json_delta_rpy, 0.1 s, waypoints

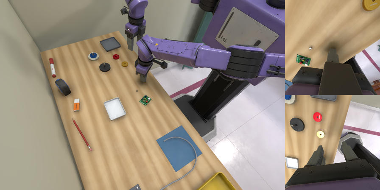R 429 -323 122, 0 0 -100, -93 -37 0, 61. L 459 -173 20, 0 0 -100, -83 -56 0, 0. Camera 751 231 631, -33 -44 -84, -86 50 7

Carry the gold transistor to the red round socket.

{"right": {"position": {"x": 0.5, "y": 0.2, "z": -0.3}}, "left": {"position": {"x": 5.5, "y": 3.7, "z": -1.1}, "rotation": {"roll": 0.3, "pitch": -0.2, "yaw": 0.8}}}
